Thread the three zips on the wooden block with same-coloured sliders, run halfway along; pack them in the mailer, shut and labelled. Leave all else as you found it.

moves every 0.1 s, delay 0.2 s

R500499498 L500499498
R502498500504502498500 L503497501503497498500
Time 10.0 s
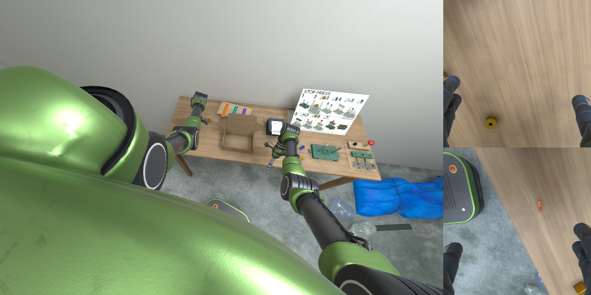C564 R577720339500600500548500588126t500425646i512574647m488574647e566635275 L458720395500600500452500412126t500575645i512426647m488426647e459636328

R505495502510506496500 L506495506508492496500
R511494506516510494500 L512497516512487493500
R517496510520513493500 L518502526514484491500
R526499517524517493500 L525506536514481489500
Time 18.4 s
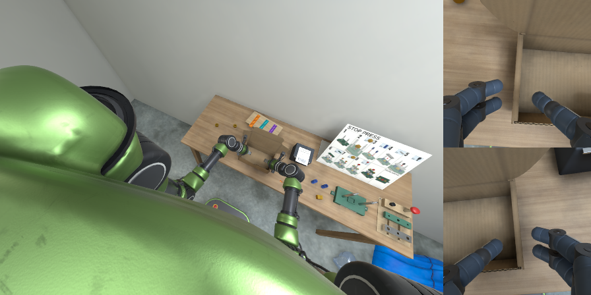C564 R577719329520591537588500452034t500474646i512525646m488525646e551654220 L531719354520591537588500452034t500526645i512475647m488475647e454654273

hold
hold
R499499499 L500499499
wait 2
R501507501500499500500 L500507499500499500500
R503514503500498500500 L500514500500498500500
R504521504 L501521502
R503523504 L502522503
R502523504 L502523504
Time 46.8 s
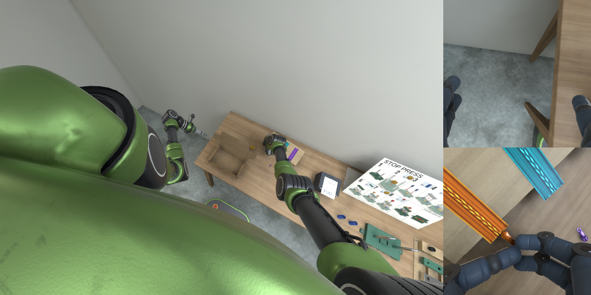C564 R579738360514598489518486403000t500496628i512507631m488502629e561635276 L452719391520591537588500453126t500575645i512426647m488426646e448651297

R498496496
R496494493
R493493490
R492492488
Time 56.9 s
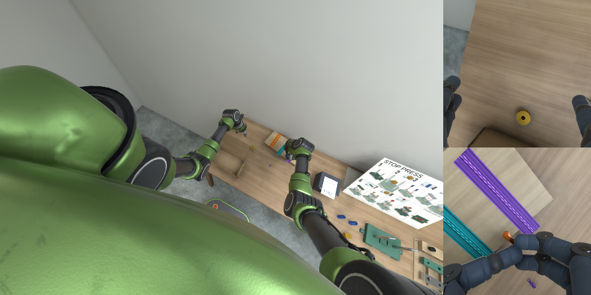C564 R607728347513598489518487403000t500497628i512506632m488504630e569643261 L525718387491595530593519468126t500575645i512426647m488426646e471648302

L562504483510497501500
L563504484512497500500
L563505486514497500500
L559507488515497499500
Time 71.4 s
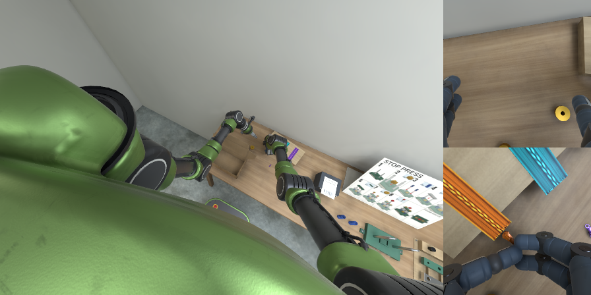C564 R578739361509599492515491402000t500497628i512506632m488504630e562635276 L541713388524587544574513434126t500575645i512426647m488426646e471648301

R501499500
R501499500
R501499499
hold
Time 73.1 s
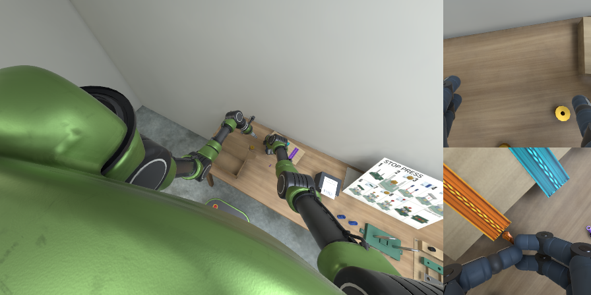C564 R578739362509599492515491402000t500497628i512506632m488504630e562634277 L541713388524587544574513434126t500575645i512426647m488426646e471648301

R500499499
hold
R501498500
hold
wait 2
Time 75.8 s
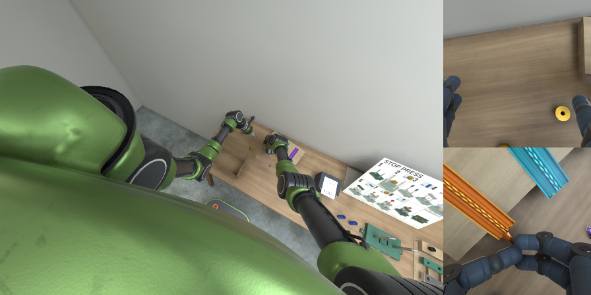C564 R579738362509599492515491401000t500497628i512506632m488504630e562634277 L541713388524587544574513434126t500575645i512426647m488426646e471648301

hold
R500498499
hold
hold
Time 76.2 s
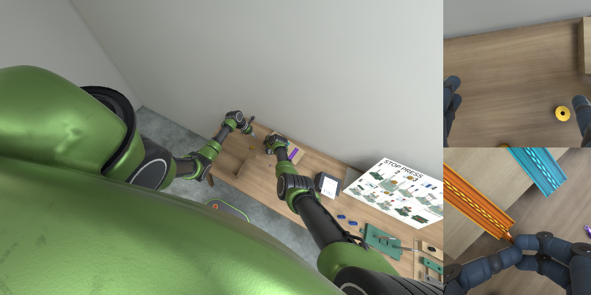C564 R578738361509599492515491402000t500497628i512506632m488504630e562635276 L541713388524587544574513434126t500575645i512426647m488426646e471648301

R500498498
hold
R499498497
R498497496501500501500
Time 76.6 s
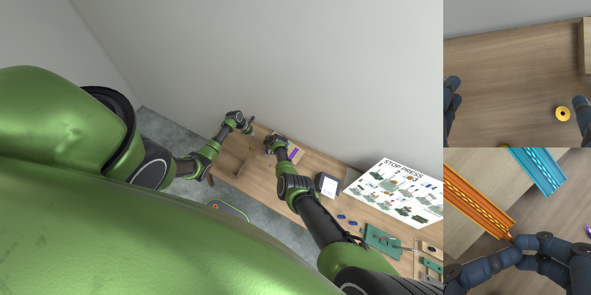C564 R578738361509599492515491402000t500497628i512506632m488504630e562635276 L541713388524587544574513434126t500575645i512426647m488426646e471648301

R496495493503500503500
R494493491504500505500
R493492488505500507500
R493491488505500507500
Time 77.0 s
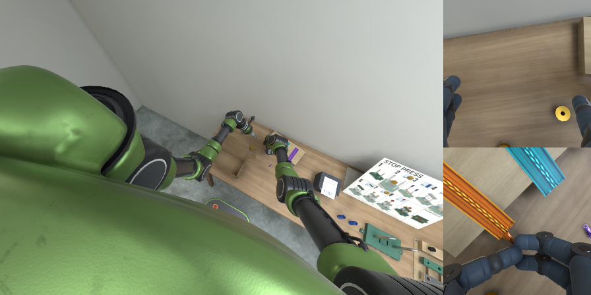C564 R578737361508599493515492401000t500497628i512506632m488504630e561637273 L541713388524587544574513434126t500575645i512426647m488426646e471648301

R495493491504500505500
R497496495
hold
hold
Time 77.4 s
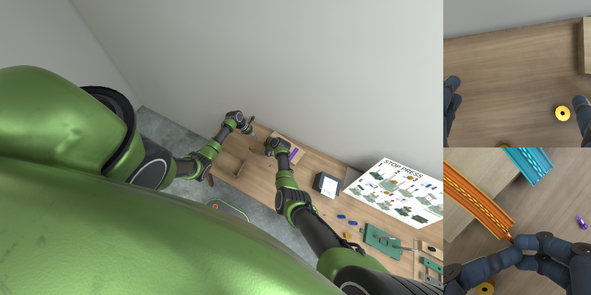C564 R576735358501600499515499401000t500497628i512506632m488504630e561643264 L541713388524587544574513434126t500575645i512426647m488426646e471648301

hold
R496494493501496500500
R492489487501490499500
R489485478501484498500
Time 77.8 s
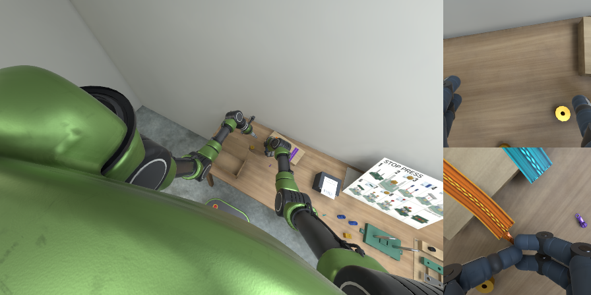C564 R575735357500600499515499401000t500497628i512506632m488504630e561643263 L541713388524587544574513434126t500575645i512426647m488426646e471648301

R487484473501478498500
R486485466500473498500
R485487461500468498500
R485488455500464497500
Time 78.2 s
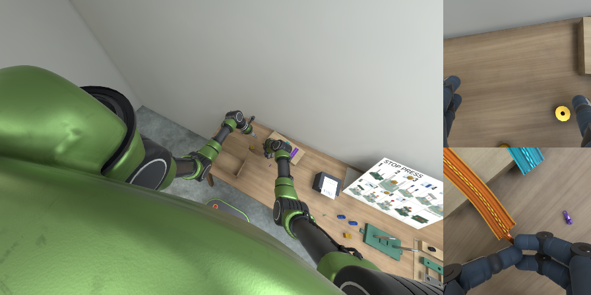C564 R573731353501600501527500404000t500497628i512506632m488504630e559648254 L541713388524587544574513434126t500575645i512426647m488426646e471648301

R485489450500460497500 L501499499500501501500
R486489446500458497500 L504498495500507503500
R486489444500457498500 L508498490501515507500
R488489443500457498500 L515499484501521510500
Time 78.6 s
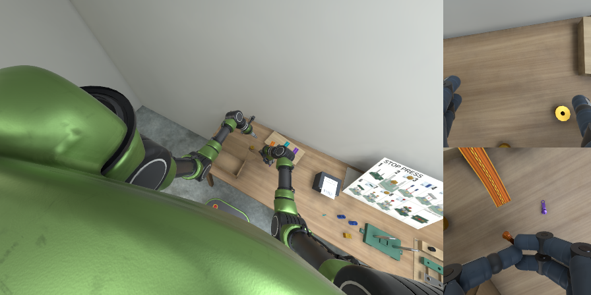C564 R567727338505600502565499424000t500497628i512506632m488504630e556652241 L541713388524587544573513433126t500575645i512426647m488426646e471648301

R488488443499458498500 L522501478501525512500
R490487445499459497500 L530505469501530513500
R491486448499460497500 L537507462502535515500
R494487455499463498500 L540510456502538516500
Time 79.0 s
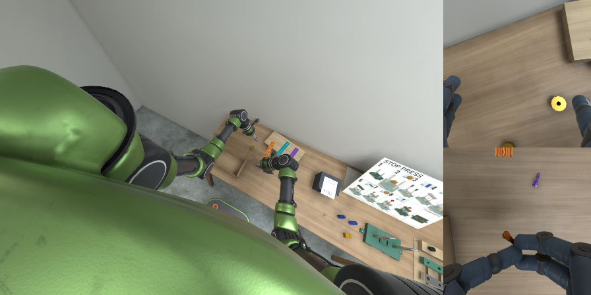C564 R563723320506600506593496464000t500497628i512506632m488504630e553654228 L545713384524589540557520420126t500575645i512426647m488426646e475647304

R496489462499467498500 L540511453502540516500
R499494470499472499500 L536513452502541516500
R502500476499476499500 L531515451502542515500
R511514480497484501500 L524516451502542515500
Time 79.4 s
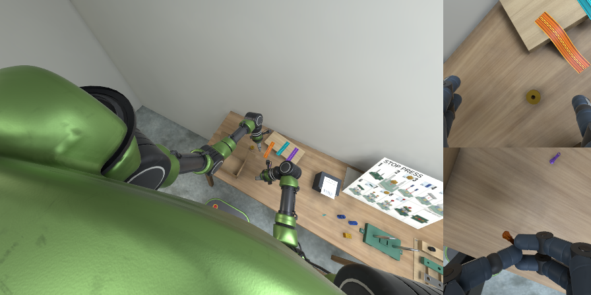C564 R561719304506599508599493508000t500497628i512506632m488504630e551654218 L558716370523592532515529405126t500575645i512426647m488426646e485643307

R521529481494492502500 L518516451502542514500
R529539481492497503500 L510515452501542514500
R533541481493499504500 L504514452501542513500
R534540480495500503500 L496514453501542512500
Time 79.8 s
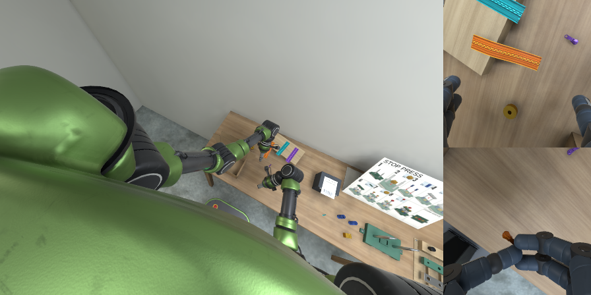C564 R562721298504600508596494529000t500497628i512506632m488504630e550654217 L566721356521595525470530410126t500575645i512426647m488426646e497638306

R534538479 L489513453501542512500
R533534478 L481512454500543512500
R532528479 L476509454500543511500
R527520482 L471508455499543511500
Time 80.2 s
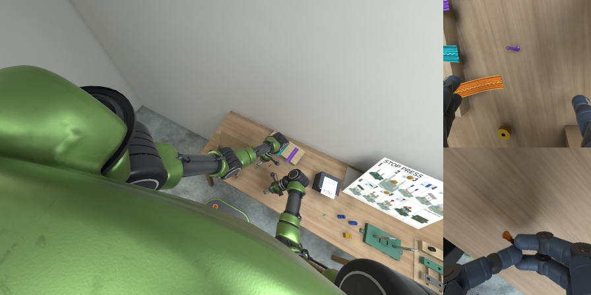C564 R574736290499600500595501530000t500497628i512506632m488504630e552654223 L567727338516597516422522441126t500575645i512426647m488426646e501637300

R522512486 L469506455499543510500
R513505492 L470505457498542510500
R506501496 L472504459498541509500
L477502464498537508500
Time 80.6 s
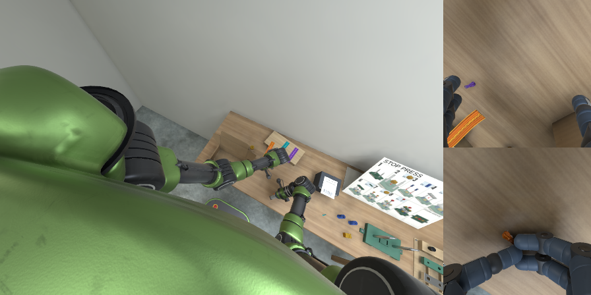C564 R585744284499600500595501530000t500497628i512506632m488504630e554654225 L559730323510599509401511487126t500575645i512426647m488426646e495643290

L483502469498533507500
L492503476497528507500
L499504481498524506500
L502503488498516504500
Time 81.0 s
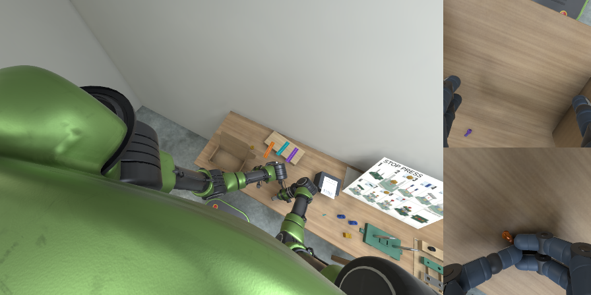C564 R587745283500600500595500530000t500496628i512506631m488504630e555654226 L551731310503600504405501531126t500575645i512426647m488426646e486648282

hold
hold
hold
hold
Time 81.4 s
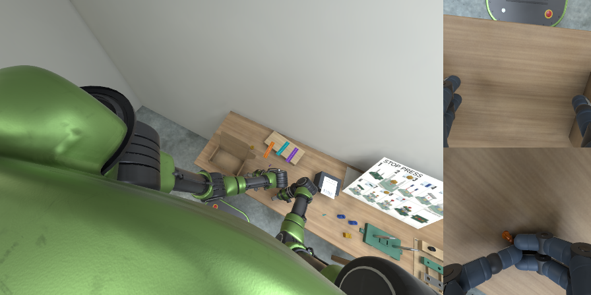C564 R586745283500600500595500530000t500496628i512506631m488504630e555654226 L550732305498600501414497551126t500575645i512426647m488426646e487648280

hold
hold
R498500500
hold
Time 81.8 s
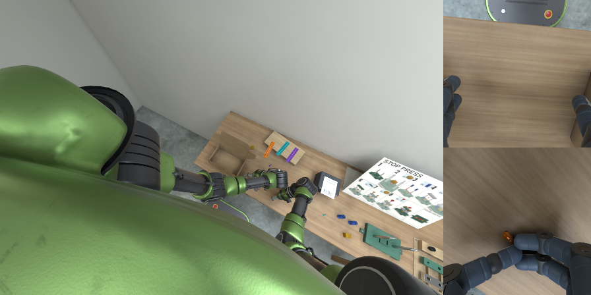C564 R586745283500600500595500530000t500496628i512506631m488504630e555654226 L550732305498600501414497551126t500575645i512426647m488426646e487648280

hold
hold
Rt500501499i500497498m500499500
Rt500491507i500507505m500509507
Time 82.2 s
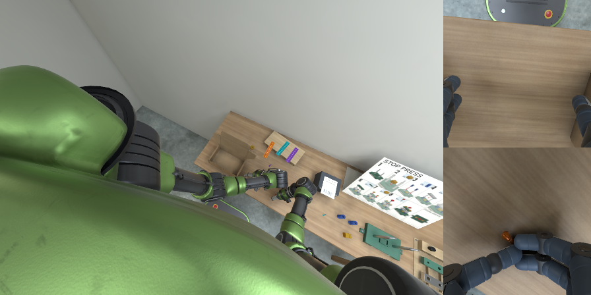C564 R586745283500600500595500530000t500496628i512506631m488504630e555654226 L550732305498600501414497551126t500575645i512426647m488426646e487648280

Rt500474513i500527513m500526513
Rt500455516i500536514m500539516
Rt500454513i500537511m500539512
Rt500455507i500539506m500540506
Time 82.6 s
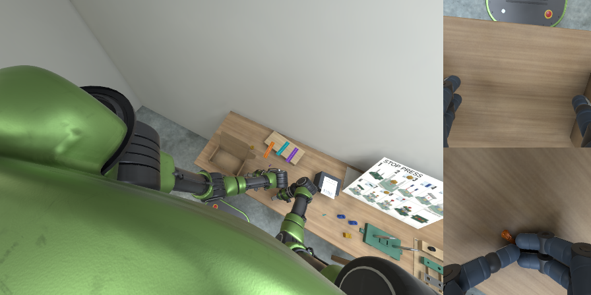C564 R586744284500600500595500530001t500492632i512510635m488509635e555654226 L550732305498600501414497551126t500575645i512426647m488426646e487648280

R498512497499500500500t500460501i500537501m500539501
Rt500464498i500532499m500536499
Rt500474497i500525498m500530498
Rt500494499i500522499m500528498
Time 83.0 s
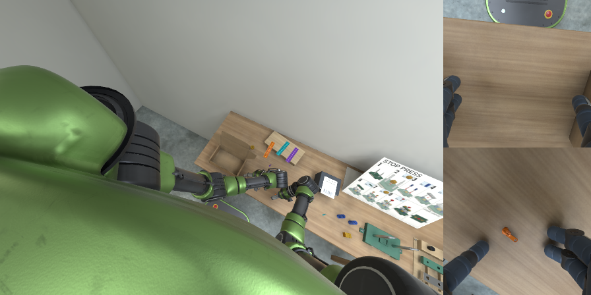C564 R587741285500600500595500530076t500451645i512546645m488543645e556654227 L551733306498600501414498551126t500575645i512426647m488426646e488648281

Rt500509503i500492502m500501502 L501500500
Rt500522505i500476503m500481503
Rt500530505i500468503m500470503
Rt500531504i500469502m500470502
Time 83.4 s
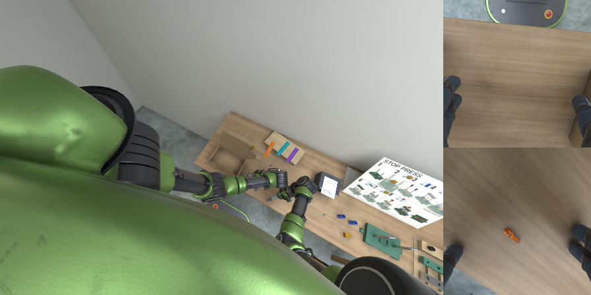C564 R587742284501600500595498530124t500428642i512570644m488568644e555654226 L551732306498600501414498551126t500575645i512426647m488426646e488648281

hold
Rt500522502
R498512496t500519502
R498511496t500514501i500490501m500491501
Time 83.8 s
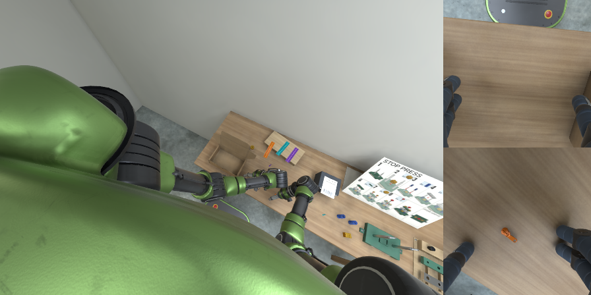C564 R587741285501600501595499530096t500440645i512553646m488553646e555654226 L551732306498600501414497551126t500575645i512426647m488426646e488648281

R498508496t500510501i500494501m500495501
R498505497t500507501i500497501m500498501
R499501496499501500500t500504501i500498501m500499501
R501499496499504500500t500502501i500499501m500500501
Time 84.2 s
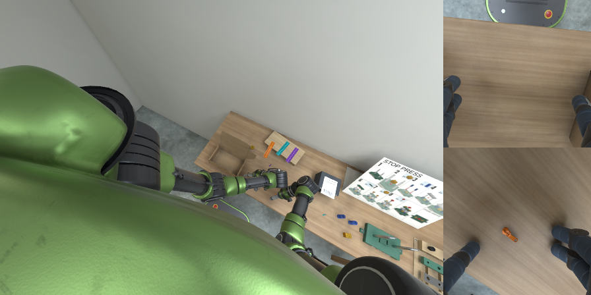C564 R587741284500600500595499530084t500447645i512548646m488548646e555654226 L551732306498600501414498551126t500575645i512426647m488426646e488648280

R503498495499508500500i500500501 L501500499
R505498495500511500500t500499500m500501500 L505501496
R506497495500512499500t500498500i500502500m500502500 L510503492
R507497495500513499500t500499500i500503500m500503500 L517506488
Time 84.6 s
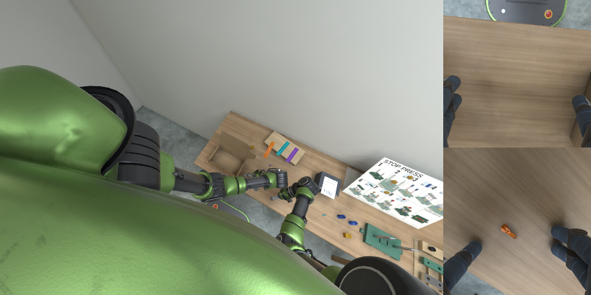C564 R587741283500600499597500525082t500449646i512548647m488548647e554654224 L551732305498600501414497551126t500575645i512426647m488426646e487648280

R508497495500513499500 L521509486
R509497494500514499500 L521509487
R510497494500515499500 L517507489
R511497493500516499500 L509504493
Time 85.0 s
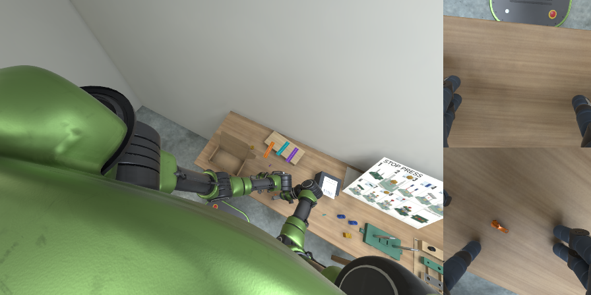C564 R590740282501600499599499510085t500448646i512551647m488550647e553654223 L556735302498600501414497551126t500575645i512426647m488426646e493646280

R513497493500517499500
R514497492500518498500 L500501499
R513497491499519498500
R512497492499518498500 L499500500
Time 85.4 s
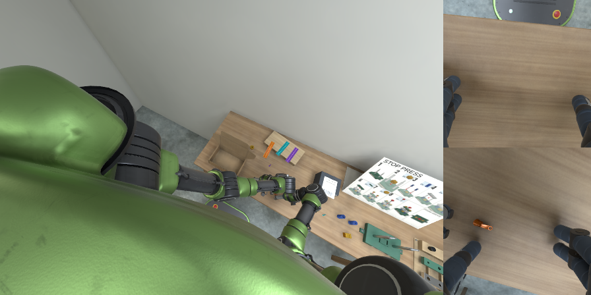C564 R594739279502600499600498492086t500448646i512551647m488550647e552654222 L560736300498600501414497551126t500575645i512426647m488426646e499642280

R511497493500516499500
R510498494500515499500
R509498494500514499500
R507498495500513499500
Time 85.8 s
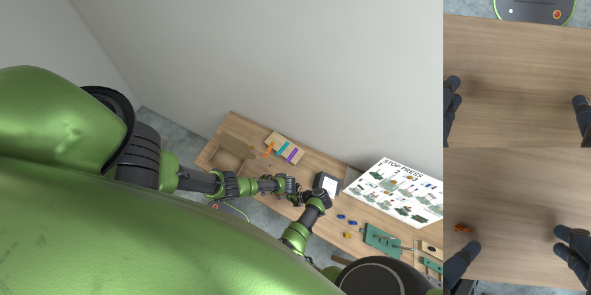C564 R599738277503600498596497472086t500448646i512551647m488550647e551654221 L560736300498600501414497551126t500575645i512426647m488426646e500642280

R505498496500512498500
R504498497500512498500
R503499498500512499500
hold
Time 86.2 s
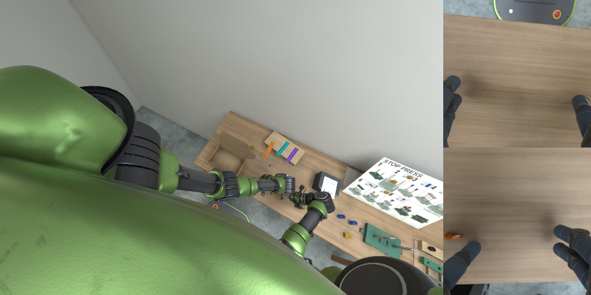C564 R601738275504600497590495457086t500448646i512551647m488550647e550654220 L560736300498600501414497551126t500575645i512426647m488426646e500642280

hold
R499499499
hold
hold
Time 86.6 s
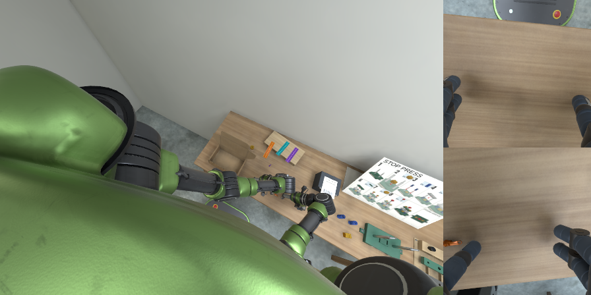C564 R602738275504600497586495449086t500448646i512551647m488550647e549654219 L560736300498600501414497551126t500575645i512426647m488426646e500642280

hold
hold
hold
L498499500
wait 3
R498495506501503499500t500495500i500505500m500506500 L496493501503500499500
R498491515502506499500t500487500i500514500m500514500 L493486503507500498500
R496489531503509498500t500479500i500520500m500522500 L487476507511500496500
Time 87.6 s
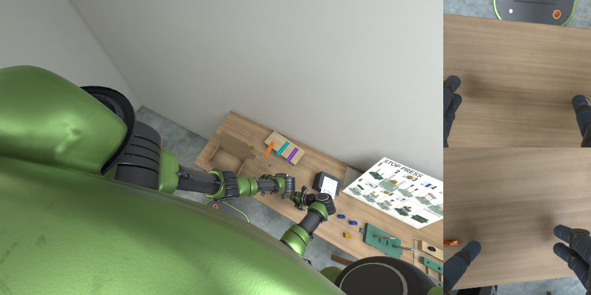C564 R602738275504600497586495449086t500448646i512551647m488550647e549654219 L560736300498600501414497551126t500575645i512426647m488426646e500642280

R495489545503511498500t500484500i500514500m500514500 L480468512514500494500
R493490556503513497500t500488499i500511499m500511499 L473463518517500493500
R492492561504514497500 L467463523519500492500
R491493564504514496500 L460471526520500491500
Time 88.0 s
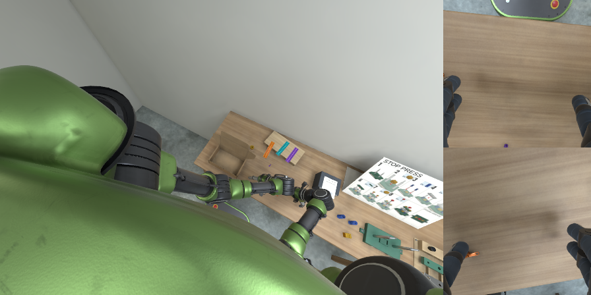C564 R601735283506600499581495442123t500430646i512569647m488570647e549654220 L557730302501599511414495551126t500575645i512426647m488426646e490647278

R490493564504514495500 L455482527519500490500
R488493564503515495500 L450493526516500491500
R487492563503515494500 L447500525513501491500
R486491564504515494500 L445503523510501492500
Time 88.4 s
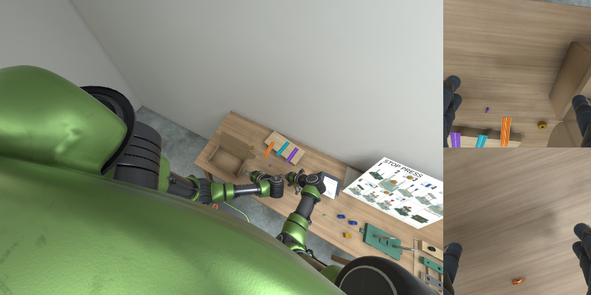C564 R599733304510600501571493430126t500424645i512574646m488574646e555654226 L545720311511594532413493550126t500575645i512426647m488426646e470653275

R487490563504515494500 L447504521507501493500
R487490563504515493500 L463503514
R488490562503515493500 L480502507
R489491559503515493500
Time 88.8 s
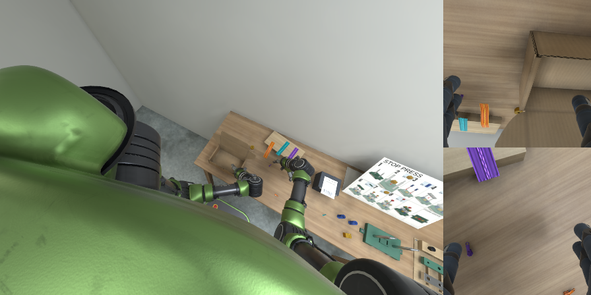C564 R596730326517599501556491418126t500424645i512574646m488574646e559653236 L528720319520588543413496550126t500575645i512426647m488426646e449654273

R492492554503514493500 L499500500501500500500
R493496542503512493500
R494498530502509494500
R495500517502506496500
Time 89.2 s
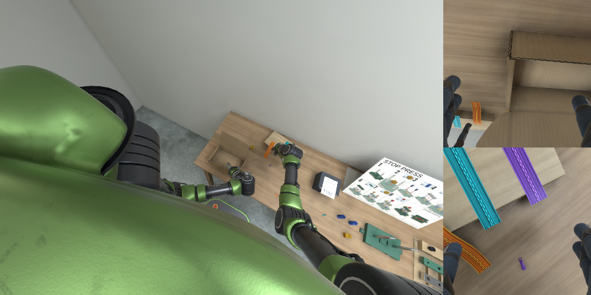C564 R593727346525597500540490409126t500424645i512574646m488574646e561649250 L523720321522587544413497550126t500575645i512426647m488426646e444654271

hold
R499499501501501499500
hold
L500499499
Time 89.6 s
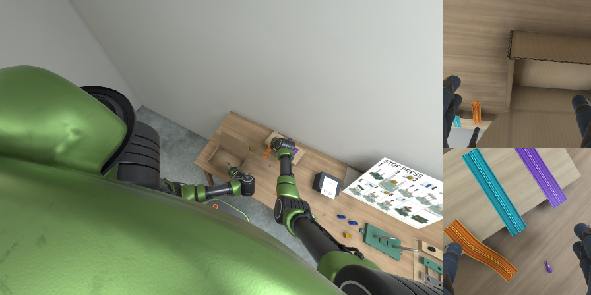C564 R591727354530595499532489406126t500424645i512574646m488574646e560646257 L523720321522587545413496550126t500575645i512426647m488426646e444654271

hold
R500500499
R500501499
R501506499
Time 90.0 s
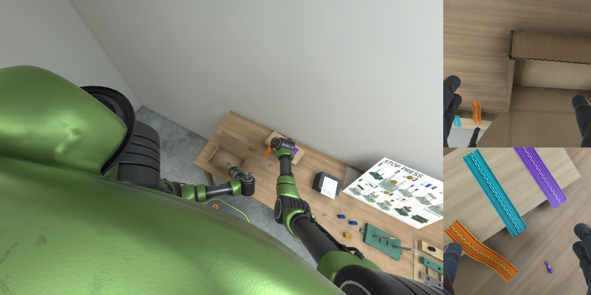C564 R591727354531595500532490406126t500424645i512574646m488574646e560646257 L523720321522587545413496550126t500575645i512426647m488426646e444654271

R502511500
R502513500
R501511500
R500509500
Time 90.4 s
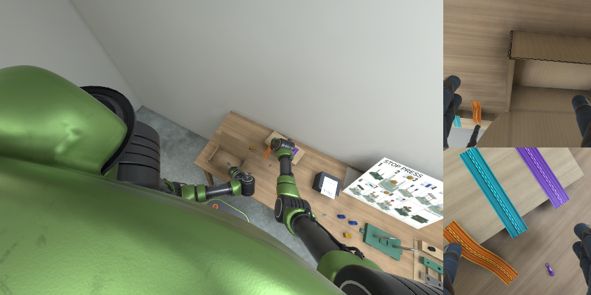C564 R592729354531595500532489406126t500424645i512574646m488574646e561646258 L523720321522587545413496550126t500575645i512426647m488426646e444654271

R500506500
R502504503
R504502506
R506502509t500501500
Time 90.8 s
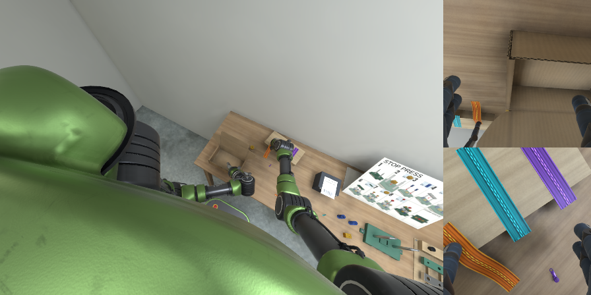C564 R592732355531595500532490406126t500424645i512574646m488574646e561645260 L523720321522587545413496550126t500575645i512426647m488426646e444654271

R508502510
R508502511
R508501511
R507501511t500501501
